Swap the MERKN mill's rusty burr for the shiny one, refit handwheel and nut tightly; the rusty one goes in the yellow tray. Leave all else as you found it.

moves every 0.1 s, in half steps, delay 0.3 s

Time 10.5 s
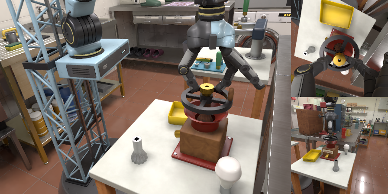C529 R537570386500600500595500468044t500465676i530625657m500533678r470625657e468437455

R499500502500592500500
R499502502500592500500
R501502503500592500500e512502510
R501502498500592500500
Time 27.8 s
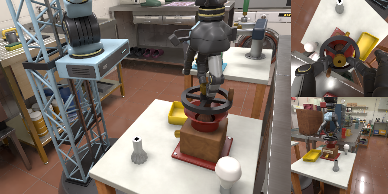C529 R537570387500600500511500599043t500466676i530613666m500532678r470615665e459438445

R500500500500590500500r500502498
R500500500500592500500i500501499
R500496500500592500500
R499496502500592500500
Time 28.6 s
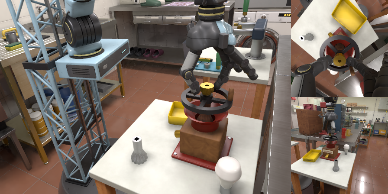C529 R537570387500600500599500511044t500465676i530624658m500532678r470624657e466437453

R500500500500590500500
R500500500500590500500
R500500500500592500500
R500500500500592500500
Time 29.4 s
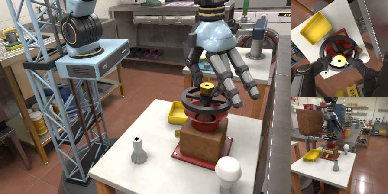C529 R537570386500600500534500406044t500465676i530625657m500532678r470624657e474437460

R499500502500590500500
R498500499500590500500
R502500501500592500500
R502500501500594500500
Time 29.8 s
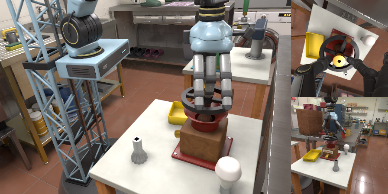C529 R537570386500600500468500405044t500465676i530625657m500532678r470624657e477438463

R500500500500596500500
R498500499500596500500
R500500500500594500500
R500500500500594500500
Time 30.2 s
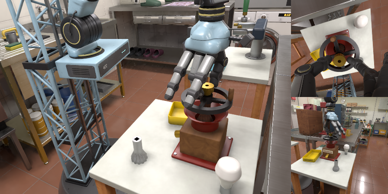C529 R537570386500600500416500446044t500465676i530625657m500532678r470624657e481439467

R500500500500596500500
R500502500502596501500
R500500500502594501500
R500500500500570500500
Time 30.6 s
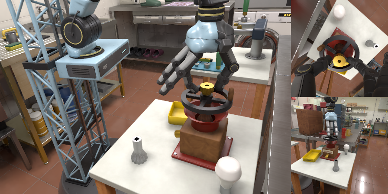C529 R537570386500600500401500513044t500465676i530625657m500532678r470624657e487440472

R500500500500534500500
hold
hold
hold
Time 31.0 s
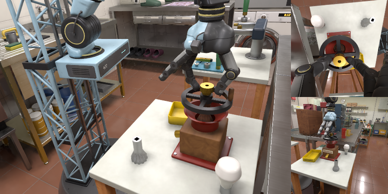C529 R537570387500600500424500565044t500465676i530625657m500532678r470624657e491442475

R500500500499496502500t500504500m500496500
R498500499499494502500t500505500m500495500
R500500500500494500500t500505500m500495500
R500498500500490500500t500505500m500495500
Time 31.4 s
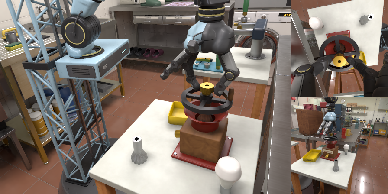C529 R537570386500600500424500566044t500466676i530625657m500532678r470624657e491442475

R500498500500478500500t500505500m500495500
R500500500500464500500t500502499i500499501m500496499
R498500499500440500500t500506498i500495504m500489496r500495504
R500500500500418500500t500510496i500493506m500483494r500493506
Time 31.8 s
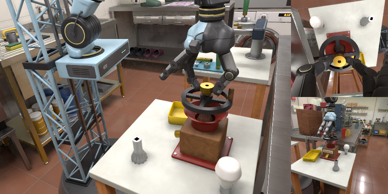C529 R537570386499600500420499560034t500470676i530625657m500528678r470624657e490442475

R500500500500406500500t500511496i500493506m500483494r500492506
R500498500501404498500t500512496i500492506m500482494r500492506
R500498500501404498500i500492506r500492506
R499498502498404499500t500511497i500492506r500492505
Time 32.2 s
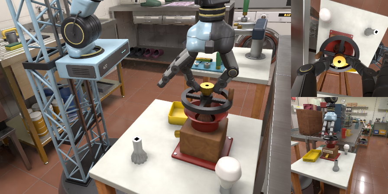C529 R537570386499600500401499516032t500471675i530620661m500526678r470620661e486440471

R499498502498406499500i500492505r500492505
R499498502500406500500i500492505r500492505
R500498500500408500500i500493504r500492505
R499498502500408500500i500492504r500492505
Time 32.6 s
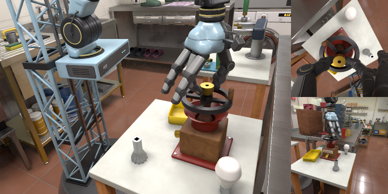C529 R537570386500600499414500449031t500471675i530611668m500526678r470610668e481439467

R497498501500408500500r500491504
R498498499500408500500i500494503
R497498501500410500500i500494502r500495502
R497498501500410500500
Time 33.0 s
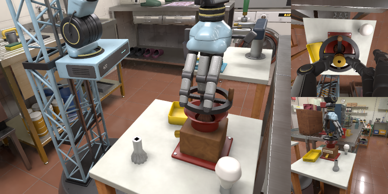C529 R537570386500600500465500406031t500471675i530601673m500526678r470601674e477438463

R498498499500408500500
R498498499500408500500
R498498499500408500500
R498498499500410500500
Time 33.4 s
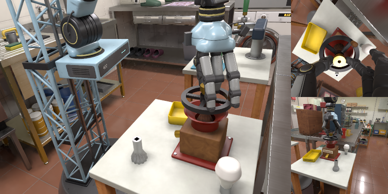C529 R537570387500600500530500405031t500471675i530594676m500526678r470595676e473437460

R498498499500410500500
R498498499500408500500
R498498499499408502500
R498498499499408502500e479500477
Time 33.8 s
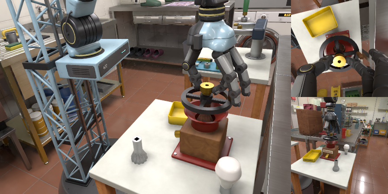C529 R537570387500600500583500444031t500471675i530594676m500526678r470594676e469437456

R498498499500408500500
R499498497500408500500
R499498497500410500500
R499498497500410500500
